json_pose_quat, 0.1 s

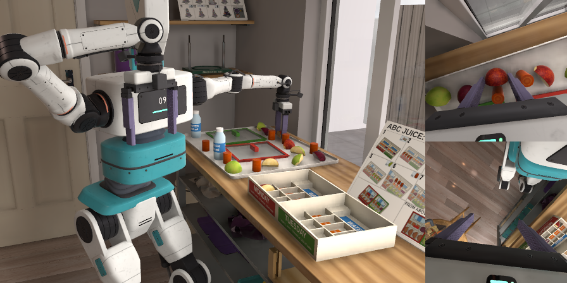R 316 -197 1098, 0 0 -100, 0 100 0, 128. L 67 835 831, -1 0 -100, 81 -59 -1, 67. Base. Camera 1111 -876 1394, -63 72 -29, 75 66 0
{"right": {"position": [0.316, -0.197, 1.098], "rotation": [0.000, 0.000, -1.000, 0.000], "gripper": 0.128}, "left": {"position": [0.067, 0.835, 0.831], "rotation": [0.003, -0.891, -0.454, 0.003], "gripper": 0.067}, "base": [0.000, 0.000, 0.000]}

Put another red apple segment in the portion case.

{"left": {"position": [0.067, 0.833, 0.855], "rotation": [0.003, -0.893, -0.450, 0.003], "gripper": 0.064}}
